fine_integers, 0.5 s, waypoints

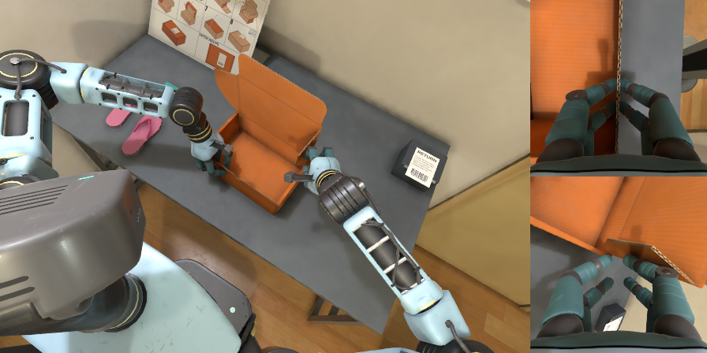R 502 -113 939, 61 37 -70, 59 37 71, 13, tips 19 -16 130, 19 13 131, -19 15 131, -19 -15 131. L 405 108 822, -1 -37 -93, -100 5 -1, 0, tips 19 6 130, 19 -6 130, -19 -7 130, -19 5 131. Base. Camera 107 -132 1564, 42 14 -90, 51 -85 11
50186,-11298,93868,12610,22643,9492,1261,1851,-1553,13044,1857,1328,13057,-1857,1511,13082,-1857,-1508,13111,40542,10763,82230,19614,-20622,3822,0,1856,551,12978,1857,-635,13005,-1857,-743,13026,-1857,473,13065,0,0,0

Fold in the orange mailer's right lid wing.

55278,-4381,94290,18819,15629,6637,1630,1851,-1550,13145,1857,1736,13159,-1857,1501,13087,-1857,-1542,13121,40598,10748,81686,19585,-20605,3798,0,1854,-2051,11221,1857,3447,9127,-1857,2772,10410,-1857,-3231,10065,-1,5,4
